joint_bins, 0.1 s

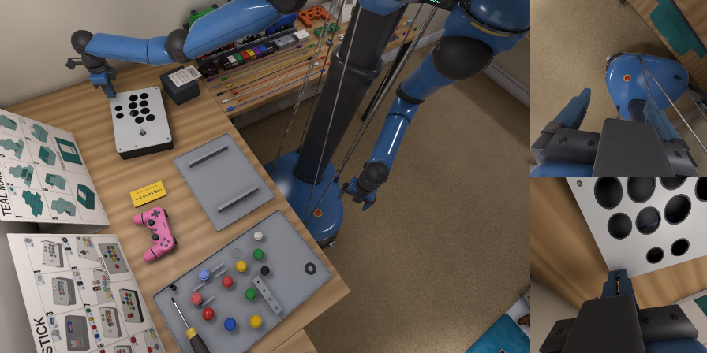R joints 70 48 41 0 -89 164, 293 -789 849, 0 -1 -100, 80 59 0, 8. L joints 0 -40 120 0 -79 0, 180 216 710, 0 0 -100, 0 -100 0, 94. Torso joints 665. Base. Camera 782 44 1734, -45 -15 -88, -45 89 8

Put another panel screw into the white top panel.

128 129 127 128 128 130 63 128 128 128 128 128 128 255 128 128 128 128
